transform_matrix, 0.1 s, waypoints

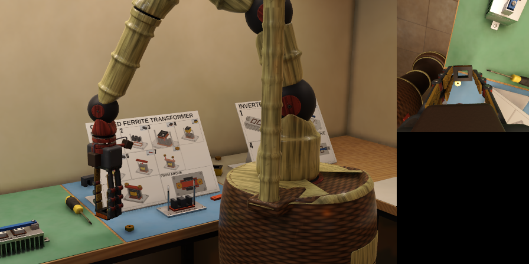R 465 237 887, 1 1 -100, 100 -2 1, 51. Base. Camera -587 1155 1420, 60 -76 -23, -78 -62 0
matrix: 0.022 1.000 0.009 0.465 1.000 -0.022 0.006 0.237 0.006 0.009 -1.000 0.887; gripper: 0.051
base: 0.000 0.000 0.000

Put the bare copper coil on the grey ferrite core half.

matrix: 0.223 0.975 0.008 0.446 0.975 -0.223 0.006 0.085 0.007 0.007 -1.000 0.936; gripper: 0.047
